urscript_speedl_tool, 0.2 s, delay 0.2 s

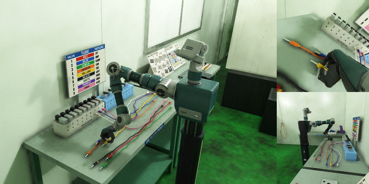R -166 965 1307, -6 100 -8, -85 -1 52, 3, tips 18 33 107, 18 58 109, 7 44 70, -10 41 62, -22 40 56. Base. Camera 979, 2 42 91, 100 -4 0

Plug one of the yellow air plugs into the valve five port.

speedl(in_tool([-0.035, 0.082, -0.080, -0.05, 0.07, 0.90]), a=5)
rq_move(255)
set_thumb([-0.004, 0.005, -0.005])
set_index([0.000, -0.005, -0.005])
set_middle([0.000, 0.000, 0.000])
set_ring([0.000, 0.002, -0.005])
set_little([0.000, 0.003, -0.005])
set_base([0.000, 0.000, 0.00])
